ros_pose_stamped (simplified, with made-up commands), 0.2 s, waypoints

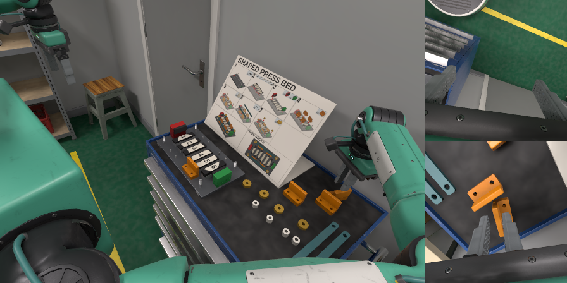R 701 -370 84, -2 1 -100, 57 82 -1, 18. L 298 379 276, 0 0 -100, 0 100 0, 110. Base. Camera 108 -388 593, 58 50 -64, 69 -73 5
right_pose: {position: {x: 0.7006, y: -0.3700, z: 0.0839}, orientation: {x: -0.301, y: -0.954, z: 0.000, w: 0.010}}
right_gripper: {position: 0.0183}
left_pose: {position: {x: 0.2978, y: 0.3792, z: 0.2757}, orientation: {x: 0.000, y: -1.000, z: 0.000, w: 0.001}}
left_gripper: {position: 0.1100}
base: {forward: 0.0000, left: 0.0000, turn_left: 0.000}

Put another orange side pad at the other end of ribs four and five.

right_pose: {position: {x: 0.7172, y: -0.3822, z: 0.0733}, orientation: {x: -0.274, y: -0.962, z: 0.000, w: 0.006}}
right_gripper: {position: 0.0201}
left_pose: {position: {x: 0.2974, y: 0.3791, z: 0.2756}, orientation: {x: 0.000, y: -1.000, z: 0.000, w: 0.000}}
